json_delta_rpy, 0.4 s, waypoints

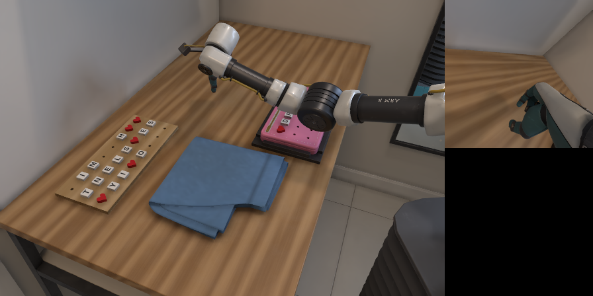R 517 -685 98, 0 -1 -100, 9 -100 1, 18, tips 15 24 125, 15 70 126, 6 44 74, -10 40 66, -22 39 60. Base. Camera 563 340 710, -6 -76 -65, -100 7 0

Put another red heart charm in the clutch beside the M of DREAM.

{"arm": {"position": {"x": -0.2, "y": 0.2, "z": 0.2}, "grip": 0.20, "thumb": {"thumb_x": 0.1, "thumb_y": 0.1, "thumb_z": 0.0}, "index": {"index_x": -0.3, "index_y": -0.1, "index_z": -0.1}, "middle": {"middle_x": -0.2, "middle_y": 0.2, "middle_z": 0.1}, "ring": {"ring_x": 0.0, "ring_y": 0.0, "ring_z": -0.4}, "little": {"little_x": 0.2, "little_y": 0.0, "little_z": 0.1}}, "base": {"forward": 75.9, "left": -43.5, "turn_left": 8.0}}
